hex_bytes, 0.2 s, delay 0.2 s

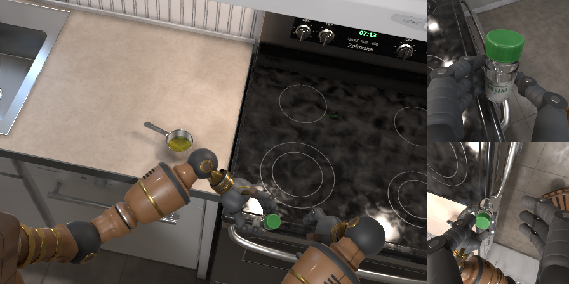R 300 1102 441, -23 91 33, 2 35 -94, 63, tips 0 -41 145, 23 39 146, 0 39 146, -23 39 146. L 212 1195 522, 72 57 -39, -55 14 -82, 35, tips 0 30 144, 23 -22 147, 0 -24 146, -23 -23 146. Camera 1306, 6 84 54, 100 -7 0

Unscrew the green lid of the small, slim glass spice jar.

7E47F18087FF7FD7FA80280080080080080080080080080080080080084B8108418407DF801D56800800800800800800800800800800800800
